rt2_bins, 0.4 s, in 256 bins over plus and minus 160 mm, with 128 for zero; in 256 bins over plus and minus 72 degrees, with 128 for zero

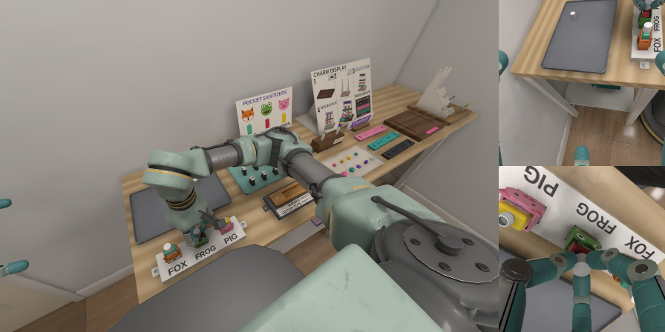R 363 -35 90, 0 0 -100, -6 100 0, 12, tips 0 -14 146, 12 6 146, -13 7 146. L 450 284 213, 28 -77 -57, -86 -47 21, 142, tips 0 82 147, 71 -41 147, -71 -41 147. Base. Camera 94 -39 578, 60 -36 -72, -51 -86 0

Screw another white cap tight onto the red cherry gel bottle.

0 128 128 129 128 128 172 228 128 117 132 142 135 135 116 136 134 128 128 128 128 128 128 0 128 128 128 128 128 128 128 128 128 128 128 128
